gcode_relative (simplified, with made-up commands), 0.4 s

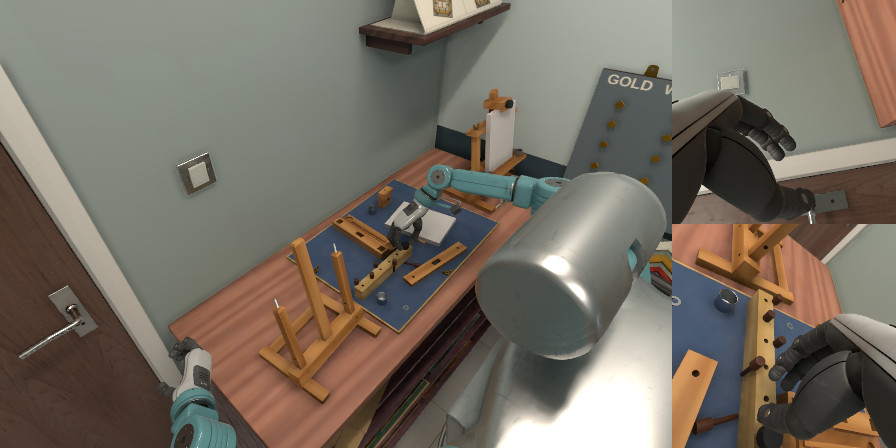R 547 -355 899, 0 -1 -100, 47 88 -1, 24, tips 15 27 124, 24 66 125, 6 67 125. L 588 333 1032, 81 33 -48, -49 84 -25, 41, tips 15 -19 125, 23 -75 126, 6 -75 126. Base. Camera 67 376 1696, 56 -53 -64, -72 -69 -6

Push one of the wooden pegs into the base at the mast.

T1 G91 G1 X0.6 Y15.9 Z5.9 A-0.2 B0.0 C-15.8 S24.6
T2 G91 G1 X0.0 Y0.0 Z0.0 A0.0 B0.0 C0.0 S41.6
